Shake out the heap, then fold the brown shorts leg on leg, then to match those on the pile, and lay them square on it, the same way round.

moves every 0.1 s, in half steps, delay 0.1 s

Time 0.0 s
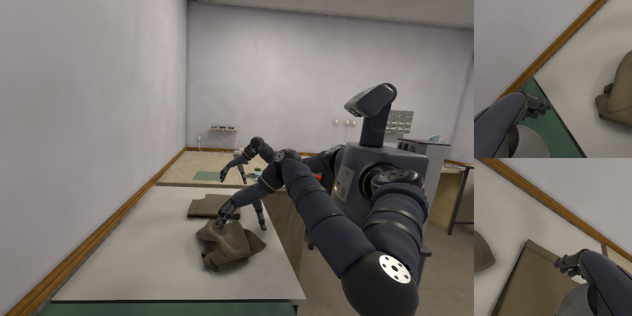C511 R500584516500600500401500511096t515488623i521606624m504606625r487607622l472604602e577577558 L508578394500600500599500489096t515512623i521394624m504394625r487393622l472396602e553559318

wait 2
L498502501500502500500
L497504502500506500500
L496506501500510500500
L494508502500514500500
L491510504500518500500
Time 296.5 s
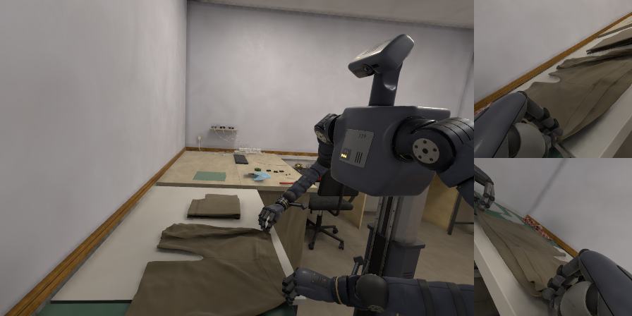C511 R542625477464581453442441444019t513530624i521562625m504565625r487564622l472565609e628558550 L548625387469587538584544467000t510449620i521445626m504441628r487453622l472451609e648568324

R512472514t502493501m500505501r500506500l500507500
R514466517
R513466515t500503500
R508478509m500499500 L500500500
R502492503
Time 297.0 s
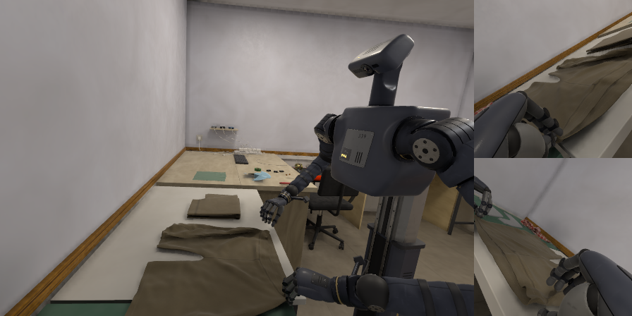C511 R545618481464581453442441444032t515523624i521569625m504570626r487570622l472572609e631550553 L548625387469587538584544467000t510449620i521445626m504441628r487453622l472451609e648568324

hold
hold
hold
R496494501502502499500
R488484503502504499500
R475470505503506498500
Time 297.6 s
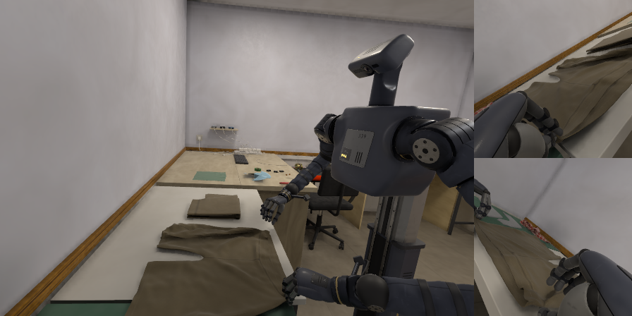C511 R544616481463581454440442445032t515523624i521569625m504570626r487570622l472572609e630549554 L548625387469587538584544467000t510449620i521445626m504441628r487453622l472451609e648568324

R463460506505510497500
R448456509507514496500
R434458509508516494500
R424470506507514496500
R420486506504514495500
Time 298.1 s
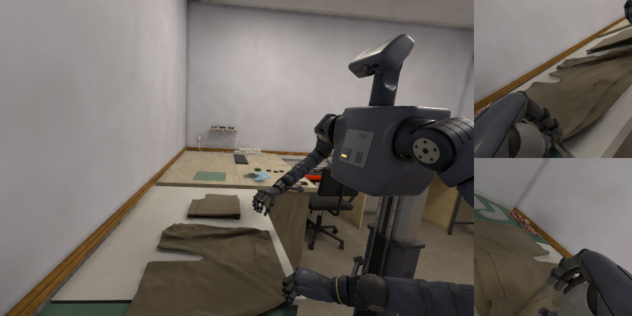C511 R531607484462585463432447448032t515523624i521569625m504570626r487570622l472572609e619546560 L548625387469587538584544467000t510449620i521445626m504441628r487453622l472451609e648568324

R417494506504514495500
R415494502505512497500
R412494499505512497500
R411494497505512494500
R410494496505512494500
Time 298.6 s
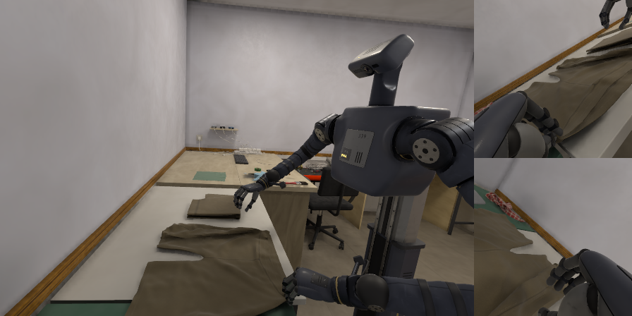C511 R508605484463588471424453455032t515523624i521569625m504570626r487570622l472572609e596548561 L548625387469587538584544467000t510449620i521445626m504441628r487453622l472451609e648568324

R407496495505514497500
R405496492505514497500
R403494489505512497500
R401494485505512497500
R398494485505512497500
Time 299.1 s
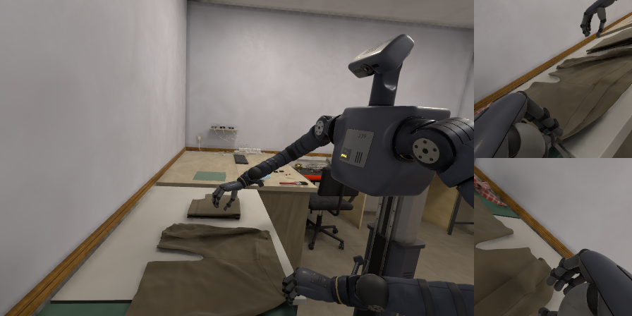C511 R482605483464591479417459462032t515523624i521569625m504570626r487570622l472572609e575553554 L548625387469587538584544467000t510449620i521445626m504441628r487453622l472451609e648568324

R396494481505512497500
R394496480503512498500
R395496477503512498500e420512436
R398496478505512497500
R412496480503510498500
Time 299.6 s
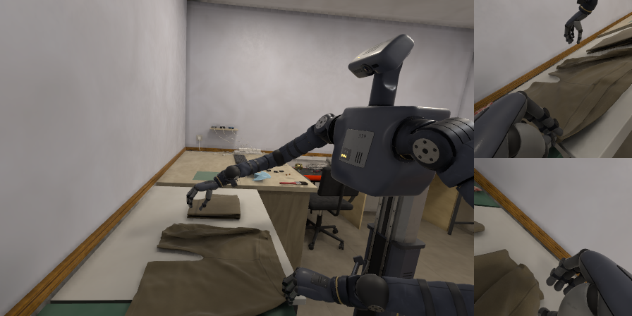C511 R454604478466593487412464470032t515523624i521569625m504570626r487570622l472572609e553556538 L548625387469587538584544467000t510449620i521445626m504441628r487453622l472451609e648568324

R430500482503508498500
R452498489502506499500
R471498493500504500500
hold
R497500499
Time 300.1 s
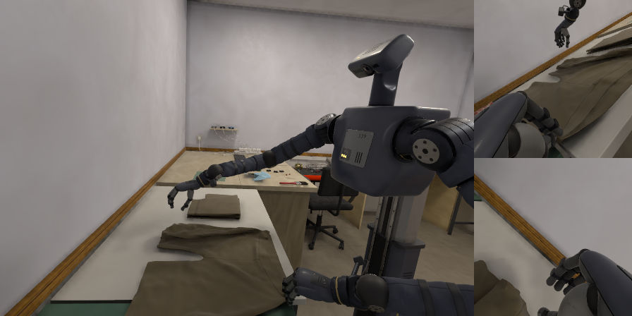C511 R439604474467594490410466474032t515523624i521569625m504570626r487570622l472572609e544556528 L548625387469587538584544467000t510449620i521445626m504441628r487453622l472451609e648568324

hold
hold
R499502498503496501500i500501501r500501500l500501500 L500498500499502498500
R497502499504490499500t500499500i500502501m500501500r500502500l500502500 L499496503
R494504499509480499500i500502500 L499492506498504497500
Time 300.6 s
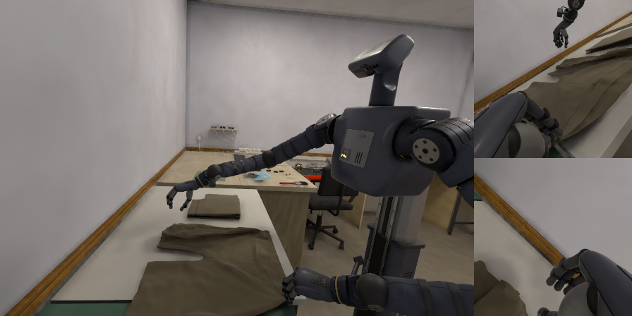C511 R439604474468594491410466471032t515523624i521571626m504570626r487571622l472573609e544555528 L547625387470587538584544466000t510449620i521445626m504441628r487453622l472451609e648568324

R493506500511474498500t500498500i500502500m500502500r500502500l500502500 L500490507496506498500
R493506500511472498500 L497488507496506498500
R493506497512472499500t500498500i500502500m500503500r500502500l500502500 L497488507496506498500
R493506497512472499500t500498500 L498488508498506497500
R492504498512470497500t500498500i500502500m500502500r500502500l500503500 L498490508498506497500
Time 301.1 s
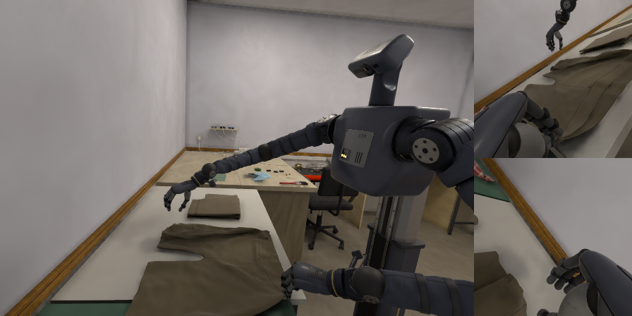C511 R437606474471595494421472446037t515521624i521573626m504573626r487574622l472575609e537546527 L547622389474589537583540460000t510449620i521445626m504441628r487453622l472451609e647569325

R492504498512470497500t500498500 L498490508498506497500
R493506497512472499500t500498500m500501500r500502500 L498490508496506498500
R496506498509478499500 L499490506
R499502498504486499500 L499492503499502498500
R500500500503492501500
